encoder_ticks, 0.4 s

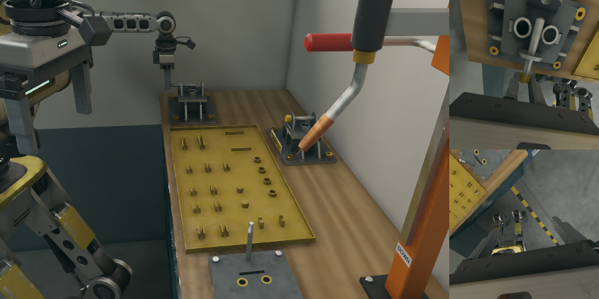R joints -11 139 40 97 141 -100 35, 349 -257 395, 0 0 -100, 0 -100 0, 110. L joints 91 128 -91 104 90 -89 -1, 137 607 101, 0 0 -100, 40 -92 0, 19. Torso joints 340. Base. Camera 683 -681 653, -22 84 -50, 96 27 4
1921,3634,2498,3151,3657,916,2441,110,3078,3504,1014,3226,3066,1032,2040,19,340,0,0,2048

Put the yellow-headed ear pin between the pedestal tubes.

1921,3633,2497,3153,3657,918,2441,110,3097,3482,1004,3208,3056,1025,2044,0,342,0,0,2048
